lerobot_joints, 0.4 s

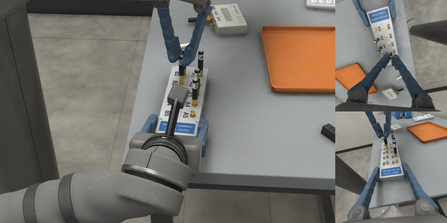R joints 20 23 -24 102 -121 109 -103, 404 -22 24, -28 86 -42, 95 31 0, 69. L joints 80 35 -83 130 -135 118 140, 357 93 88, 0 0 -100, -100 8 0, 8. Camera 694 -627 604, -35 69 -63, 90 45 -1
{"right_j1.pos": 19.6, "right_j2.pos": 23.3, "right_j3.pos": -23.8, "right_j4.pos": 101.9, "right_j5.pos": -121.2, "right_j6.pos": 108.7, "right_j7.pos": -103.1, "right_grip.pos": 56, "left_j1.pos": 80.2, "left_j2.pos": 35.0, "left_j3.pos": -83.3, "left_j4.pos": 130.5, "left_j5.pos": -135.2, "left_j6.pos": 118.0, "left_j7.pos": 140.1, "left_grip.pos": 7}

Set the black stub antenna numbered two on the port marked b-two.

{"right_j1.pos": 19.7, "right_j2.pos": 23.4, "right_j3.pos": -23.9, "right_j4.pos": 101.9, "right_j5.pos": -121.3, "right_j6.pos": 108.8, "right_j7.pos": -103.1, "right_grip.pos": 48, "left_j1.pos": 79.8, "left_j2.pos": 35.1, "left_j3.pos": -83.6, "left_j4.pos": 130.5, "left_j5.pos": -135.7, "left_j6.pos": 117.7, "left_j7.pos": 140.3, "left_grip.pos": 0}
